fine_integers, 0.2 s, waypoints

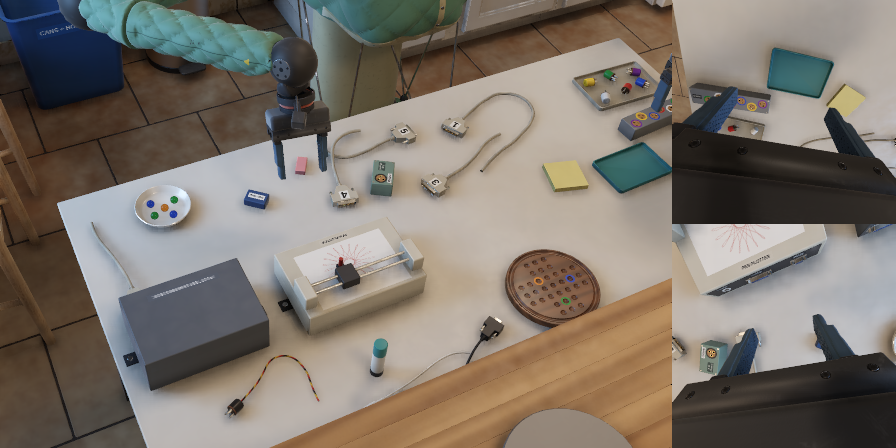R 599 -542 144, 34 -6 -94, -15 -99 0, 70. L 781 216 201, 0 0 -100, 0 -100 0, 110. Camera 1605 -1053 1283, -57 33 -75, 46 89 5
59899,-54214,14432,30533,-2362,5479,6991,78100,21635,20057,-31393,-16,34,11000

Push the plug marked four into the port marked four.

59558,-49344,12564,30534,-2644,5447,6991,78095,21631,20062,-31404,-13,17,11000
